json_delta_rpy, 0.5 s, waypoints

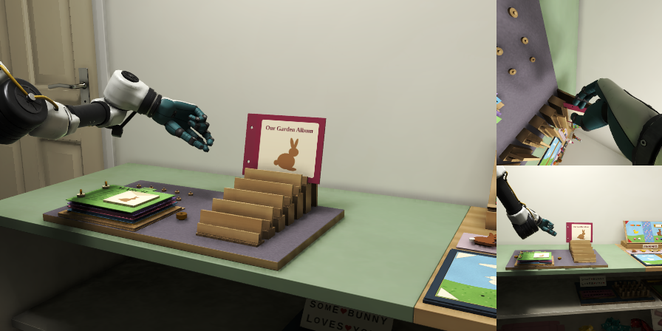R 418 -610 159, -32 -78 -53, 95 -29 -15, 14, tips 15 32 124, 24 61 125, 6 62 125, -10 40 66, -21 39 59. Base. Camera -793 -989 400, 95 21 -23, 21 -98 -1

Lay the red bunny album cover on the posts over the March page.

{"arm": {"position": {"x": 33.7, "y": -66.7, "z": 17.9}, "rotation": {"roll": -19.2, "pitch": 9.9, "yaw": 2.1}, "grip": 0.00, "thumb": {"thumb_x": -0.1, "thumb_y": 6.3, "thumb_z": -1.5}, "index": {"index_x": -0.7, "index_y": -2.8, "index_z": -0.7}, "middle": {"middle_x": 0.0, "middle_y": -3.1, "middle_z": -0.8}, "ring": {"ring_x": -0.2, "ring_y": 0.4, "ring_z": -2.0}, "little": {"little_x": 0.2, "little_y": 0.2, "little_z": -1.1}}, "base": {"forward": 0.0, "left": -0.2, "turn_left": 0.0}}
